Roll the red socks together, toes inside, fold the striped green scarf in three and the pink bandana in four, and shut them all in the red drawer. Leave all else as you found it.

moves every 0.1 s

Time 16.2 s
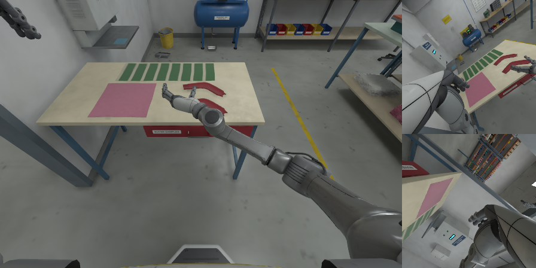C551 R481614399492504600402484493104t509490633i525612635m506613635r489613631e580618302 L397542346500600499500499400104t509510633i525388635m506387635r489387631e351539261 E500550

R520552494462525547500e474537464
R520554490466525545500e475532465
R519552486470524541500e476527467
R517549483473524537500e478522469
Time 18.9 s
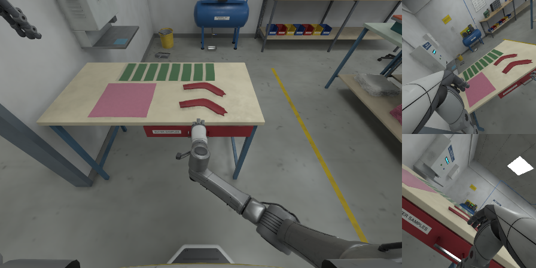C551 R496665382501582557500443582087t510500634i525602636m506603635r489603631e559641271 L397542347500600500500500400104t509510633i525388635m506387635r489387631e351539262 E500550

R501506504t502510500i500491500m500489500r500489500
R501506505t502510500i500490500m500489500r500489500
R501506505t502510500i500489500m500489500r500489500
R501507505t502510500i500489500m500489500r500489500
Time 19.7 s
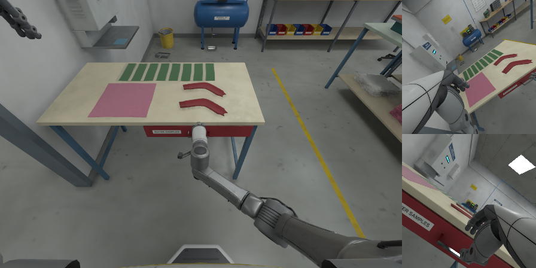C551 R496673388499582557500443582041t514521634i525579636m506579635r489580631e558639275 L397542347500600500500500400104t509510633i525388635m506387635r489387631e351539262 E500550

R501519510t500502500i500497500
R501525513t501512498i500493499m500496499
R501528516t500501500i500500499m500499500
R501527516t500499500i500502500
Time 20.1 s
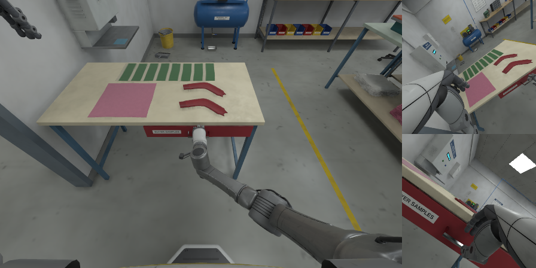C551 R496684394500582557500443582030t515528633i525574635m506576635r489578631e554636281 L397542347500600500500500400104t509510633i525388635m506387635r489387631e351539262 E500550

R500523514
R500518511500500500500m500501500
R501513509
R501506504
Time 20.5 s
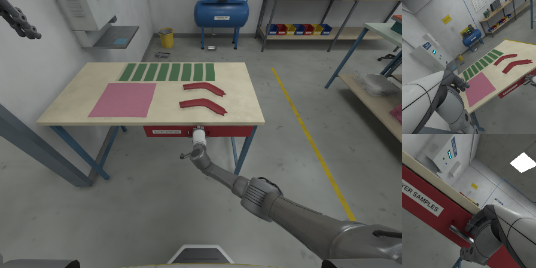C551 R496693400500582558500442582037t514524634i525578635m506577635r489578631e548630289 L397542346500600500500500400104t509510633i525388635m506387635r489387631e351539262 E500550

hold
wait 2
Rt500502500i500497500m500497500r500496500
Rt501504500i500495500m500496500r500495500
R501499498i500495500m500495500r500495500
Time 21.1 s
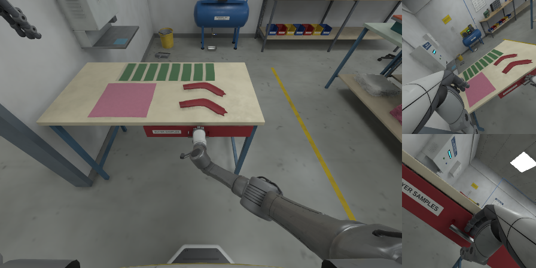C551 R496693400500582557500443582033t515526634i525575635m506575635r489575631e548630290 L397542346500600500500500400104t509510633i525388635m506387635r489387631e351539262 E500550

R501498497t500503500i500495500m500496500r500495500
Rt500503500i500495500m500496500r500495500
Ri500495500m500496500r500495500
Rt500503500i500495500m500496500r500495500
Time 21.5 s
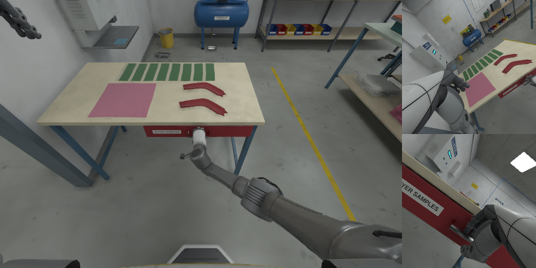C551 R496693399500582557500443582025t515529634i525570635m506570635r489570631e548630289 L397542346500600500500500400104t509510633i525388635m506387635r489387631e351539262 E500550

R501499498t500503500i500495500m500495500r500495500
R501499495t500503500i500495500m500495500r500495500
R502499491t501503500i500495500m500495500r500495500
R501499482t501503501i500499500m500500499r500499499
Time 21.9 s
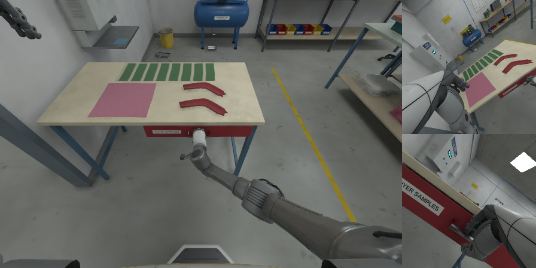C551 R496693398500582557500443582018t516533634i525567637m506567637r489568633e549631288 L397542346500600499500499400104t509510633i525388635m506387635r489387631e351539262 E500550

R501499471t501504501m500499499
R501499459t501504500
R501499451t501506500i499495498e518519464
R501500446t501506500r500496499e518518462
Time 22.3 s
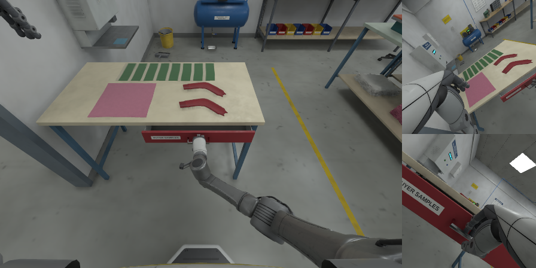C551 R497693383500582557500443582017t516538634i526570637m507571637r489570633e556639275 L397542346500600499500499400104t509510633i525388635m506387635r489387631e351539261 E500550

R501501445
R501501445t501505500
R501501445t501505500
R501502444t500504498i499491497m500494497
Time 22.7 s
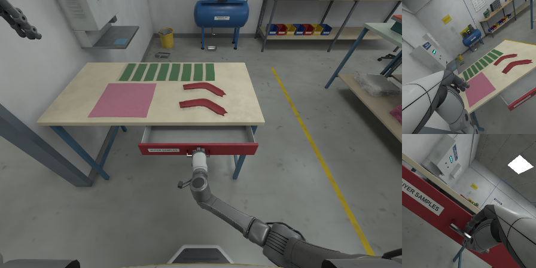C551 R497693361500582557500443582011t517544635i526571637m507571637r489570633e563646257 L397542347500600499500499400104t509510633i525388635m506387635r489387631e351539262 E500550

R501502444t501515493i498484495m500490496r500494498
R501501444t503526486i497477492m499486494r500492497
R501501445t504533480i496472489m499484493r500491497e511504464
R501502446t504532482m499484493e511502467
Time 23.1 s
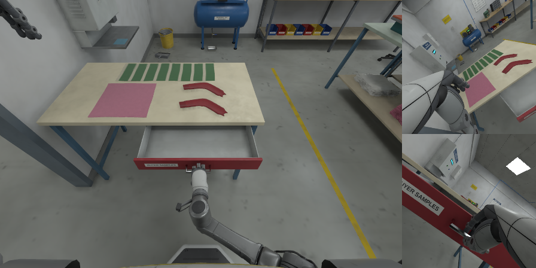C551 R497693341500582558500442582006t518548633i526570636m507570637r489569632e568648240 L397542347500600499500499400104t509510633i525388635m506387635r489387631e351539262 E500550

R501502449t503531482
R500501454t503530483
R500502460t503530483
R501502469t503530483
